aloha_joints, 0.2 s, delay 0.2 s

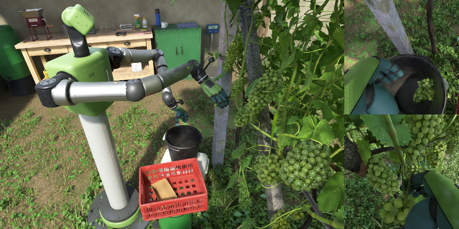R joints 90 -16 -87 47 44 -79 112, 695 181 1082, 28 30 -91, 79 -61 4, 78, tips 15 0 124, 21 92 125, 4 94 125, -12 94 122, -28 98 106. L joints 63 66 -109 113 28 -64 148, 423 348 764, 15 -31 -94, -37 -90 23, 76, tips 15 -1 124, 21 -92 125, 4 -92 125, -12 -93 122, -27 -90 109. Camera 823 -783 1635, -32 77 -55, 93 35 -5
[1.092, 1.157, -1.902, 1.971, 0.491, -1.115, 2.582, 0.79, 0.015, -0.001, 0.124, 0.021, -0.092, 0.125, 0.004, -0.092, 0.125, -0.012, -0.093, 0.122, -0.027, -0.090, 0.109, 1.563, -0.280, -1.520, 0.816, 0.763, -1.383, 1.947, 0.81, 0.015, 0.000, 0.124, 0.021, 0.092, 0.125, 0.004, 0.094, 0.125, -0.012, 0.094, 0.122, -0.028, 0.098, 0.106]

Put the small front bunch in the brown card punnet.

[1.092, 1.157, -1.902, 1.971, 0.491, -1.115, 2.582, 0.79, 0.016, -0.001, 0.124, 0.021, -0.092, 0.125, 0.004, -0.092, 0.125, -0.012, -0.093, 0.122, -0.028, -0.094, 0.107, 1.563, -0.280, -1.520, 0.816, 0.763, -1.383, 1.947, 0.65, 0.015, 0.009, 0.124, 0.021, 0.084, 0.125, 0.004, 0.086, 0.125, -0.012, 0.086, 0.122, -0.028, 0.093, 0.108]
